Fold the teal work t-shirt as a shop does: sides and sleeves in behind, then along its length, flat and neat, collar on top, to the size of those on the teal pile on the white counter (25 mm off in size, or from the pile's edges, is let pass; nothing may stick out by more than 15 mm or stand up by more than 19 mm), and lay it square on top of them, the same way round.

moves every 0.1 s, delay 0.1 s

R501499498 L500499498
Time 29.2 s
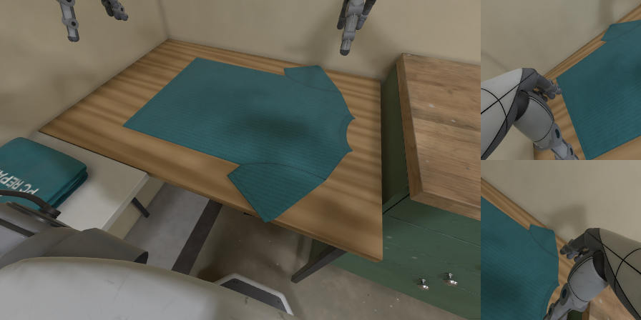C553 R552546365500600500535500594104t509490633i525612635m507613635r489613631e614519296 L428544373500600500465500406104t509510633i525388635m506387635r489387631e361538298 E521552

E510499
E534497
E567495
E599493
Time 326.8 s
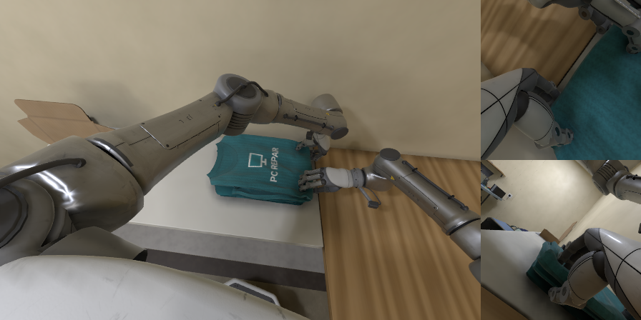C553 R560665343436576510423436500034t514526634i525576636m507576636r489576631e625606265 L564665385456585530420448529036t514476635i525424636m506424635r489423631e496574343 E520553

Ri500497499m500497499 Lt501497499
L498501500t501496500
Ri500496499
hold
Ri499496499m499497499 Lt501496500
hold
Lt501495499
Rm500497499
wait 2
Ri500496500 Li500501499
Ri500495500 Lt501494499
Li500502500
Lt501493500
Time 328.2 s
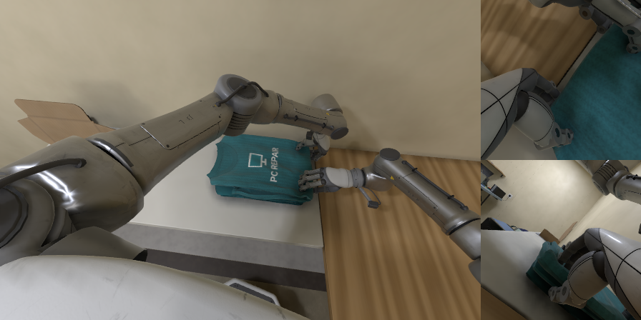C553 R560665343436576509423436500032t515527634i525575636m506575635r489575631e625606265 L564665385456585530420448529036t514476634i525423635m506424635r489423631e496574342 E520553

Ri500495499m500497499
hold
Lt501492499
hold
Ri499495498
hold
Lt502491498
Ri500495499
hold
Rt500500499
hold
Lt502490498i500503499
hold
Rm501498500
hold
Rt500500501
Rm500498500 Lt502489499
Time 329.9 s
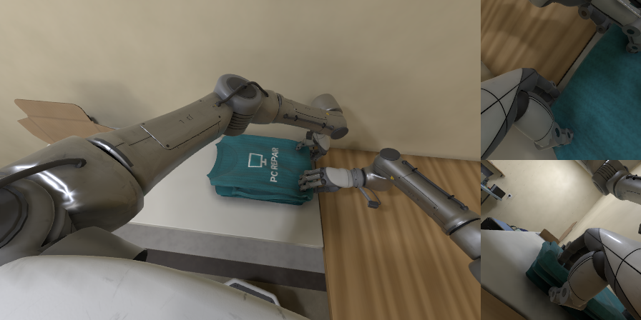C553 R560665343436576510423436500032t515526634i525574635m507574635r489575631e625606265 L564665385456585530420448529036t514476634i525423635m506424635r489423631e496574342 E520553

hold
Ri500496500m499498500
Lt502489498
Li500504500
Rm500498499
Lt502489498
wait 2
Ri500495499 Lt502488497
hold
Li499505499
Rm500498499
Ri499495498 Lt502489498
hold
Rt500501499
hold
Ri500496499
hold
Rt500501500
hold
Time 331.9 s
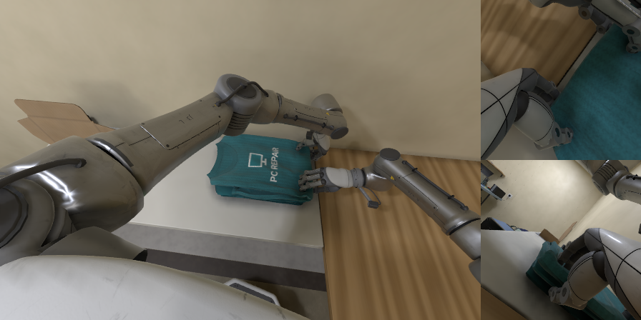C553 R560665343436576510423436500032t515527634i525575635m506575635r489575631e625606265 L564665385456585530420448529035t514475634i525424635m506424635r489423631e496574342 E520553

Rm499498499
Lt502489499i500505499
hold
Ri499495500 Lt502489499
Rt500501501
hold
Ri500495499m501497500
Lt502490498
Rm501498500
Lt502490497
Rt500501499
Li499506499
Lt502489498
hold
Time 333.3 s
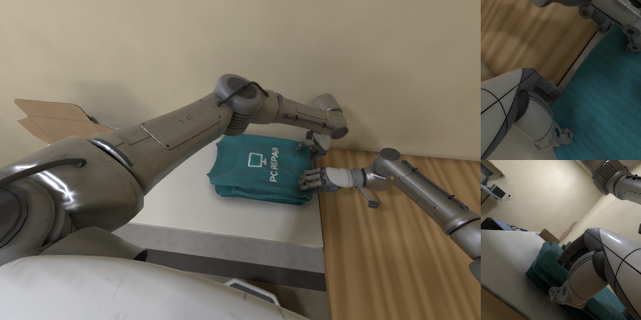C553 R560665343436576510423436500032t515527634i525575636m506574635r489575631e625606265 L564665385456585530420448529035t514475634i525424635m506424635r489423631e496574342 E520553

Rm499499500
hold
Ri500495498
L499500499500500499500t501493499i500501499m500496500r500496500
L501499499500499497500t501497499i500496499m500492500r500493500
Ri500495499 L502497499501498496500t500499499i500494499r500493500
L502496498501498496500t500501499i500493500
Rm501499499 L502495498501499494500t500498500i500497501m500501500r500501500
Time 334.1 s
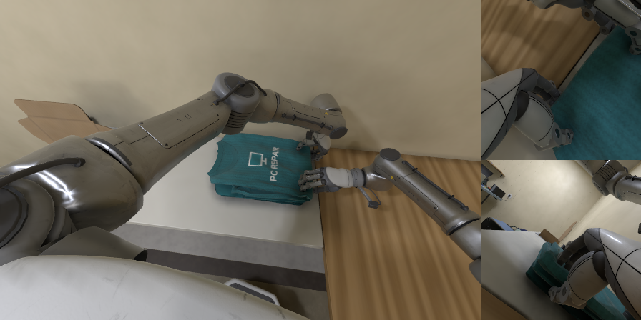C553 R560665343436576510423436500031t515527634i525574635m506574635r489575631e625606265 L565664385458586530418450528041t514476634i525421634m506417635r489417631e494573343 E520553

L501493499502500491500t500503500i500496501m500498500r500498500
L499492501503500489500t499507500i500494500m500495500r500494500e477493512
Rm500499500 L498492501503500489500t498510500i500495500m500494500r500494500
L498493501502501490500t499505501i501500500m500499500r500499500
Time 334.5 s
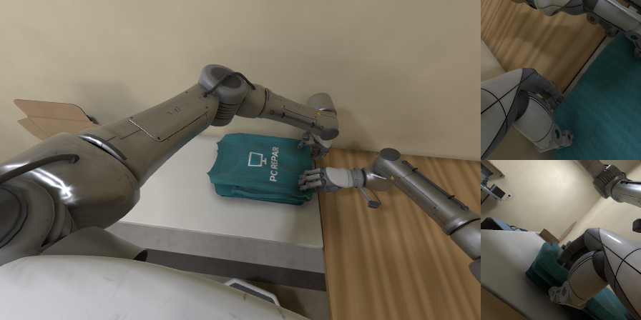C553 R560665343436576510423436500031t515527634i525574635m507575635r489575631e625606265 L566662385470590533411461525052t513481633i525413635m507413635r489412631e484570349 E520553

L498495501502501491500t500502500i500501500m500501500
L497495503503501491500
Ri499495500 L496496504503502490500
L496496505503502489500t500501500
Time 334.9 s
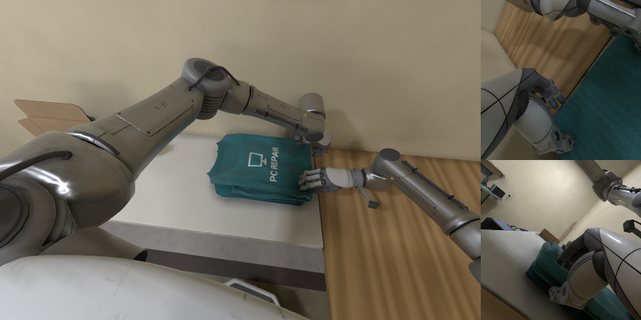C553 R560666343436576510423436500032t515527634i525575635m507575635r489575631e625607265 L567660386481591536408471525055t513484634i525413635m506413635r489413631e477570351 E520553

L496496505503502489500
L496496504503502490500
L496497503503501491500
L499499502502501494500
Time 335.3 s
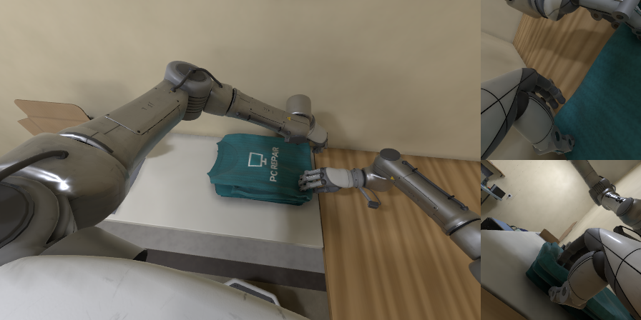C553 R560666343436576509423436500032t515527634i525574636m507575635r489575631e625607265 L566658389498591541405486527056t513485633i525413635m506413635r489413631e465574353 E520553

L502504502
L505505501
Rt500501500i500495498 L507503500
Rm500498500 L507501500
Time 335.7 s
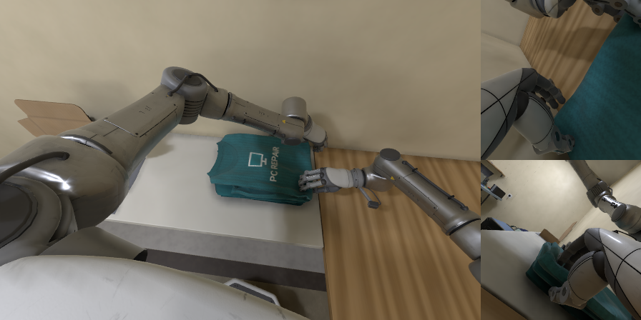C553 R560666343436576509423436500032t515527634i525574636m507575635r489575631e625607265 L568660390501591542405489528056t513485634i525413635m506413635r489413631e467576353 E520553

L508500500
L508500501
L509500500t500499501
Ri499495499 L508500499
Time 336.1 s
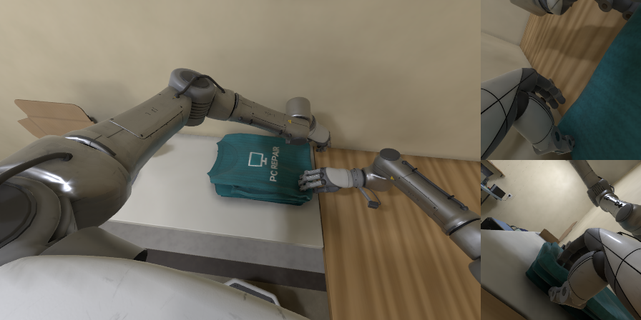C553 R560666343436576510423436500032t515527634i525574635m507575635r489575631e625607265 L571660391501591542405489528056t513486634i525413635m506413635r489413631e471576352 E520553

L508500499
L508501500t500498500
L507502499e514500496
Rm499498500 L507503499
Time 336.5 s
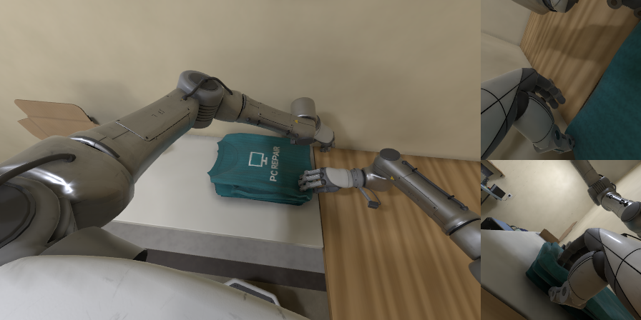C553 R560666343436576510423436500032t515527634i525574635m507575636r489575631e625607265 L575661391501591542405489528056t513485634i525413635m506413635r489413631e476576350 E520553

Ri500495500 L507503498
Rt500502500 L507504498
Rm500498499 L506505498
L504505498t500500499
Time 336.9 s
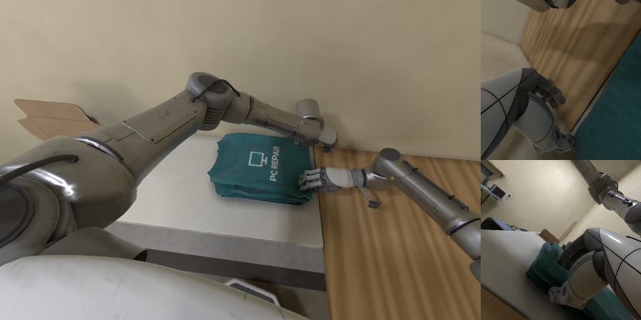C553 R560665343436576510423436500032t515527634i525575636m506575636r489575631e625606265 L579663391501591542405489528055t513485634i525413635m506413635r489413631e481577348 E520553

L503506498
Rt500501500 L501507497t500501500
Ri500494498m501498499 L499508497
L499506497
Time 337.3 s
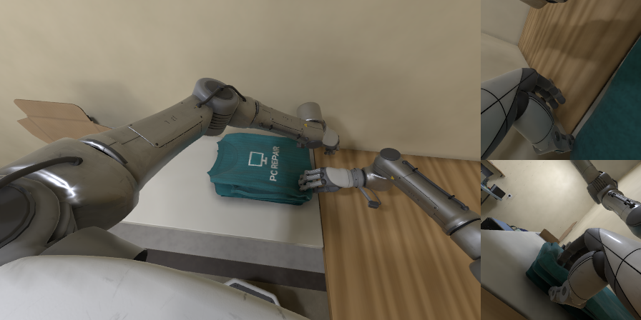C553 R560665343436576509423436500032t515527634i525575636m506575636r489575631e625606265 L581666390501591542405489528056t513485634i525413635m506413635r489413631e484580346 E520553

L499502498
hold
Ri499495499
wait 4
Rm499498500
hold
hold
hold
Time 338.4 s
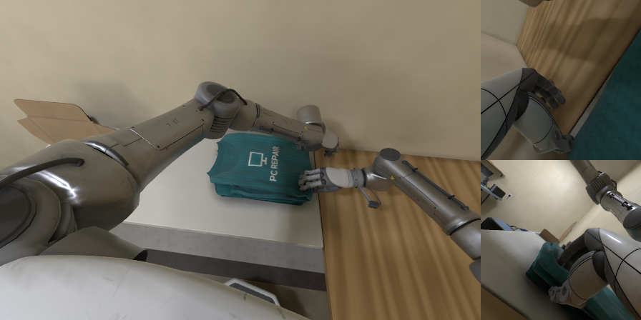C553 R560665343436576509423436500031t515527634i525574635m506574635r489575631e625606265 L581668390501591542405489528056t513485634i525413635m506413635r489413631e484580346 E520553

hold
hold
Rt500501499m500498499
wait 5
Rm501498499
Rt500501500
Rm501498500
hold
Rm500498500
Rt500502501
Rm499499500
hold
hold
hold
Rt500501499i500494499
hold
hold
hold
hold
Rm500498499
hold
R500500499499500497500t500498500i500498500m500501500r500503500
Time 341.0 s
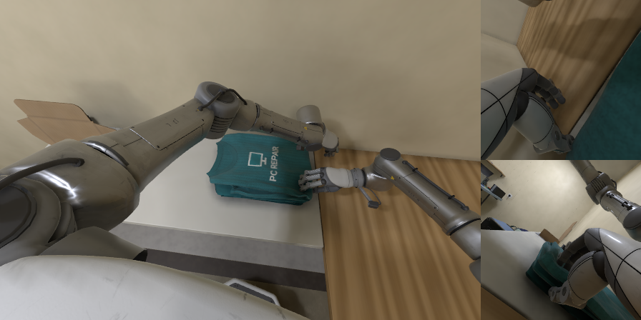C553 R560665343436576510423436500031t515527634i525574635m506575635r489575631e625606265 L581668390501591542405489528056t513485634i525413635m506413635r489413631e484580346 E520553

R501499499498500493500i500499500m500502500
R501498498497500490500t500498500m500502500
R502498498497500489500t499496500i500502499m500505499r500503500
R501497497497500489500t500498500i500499499m500501499r500501500
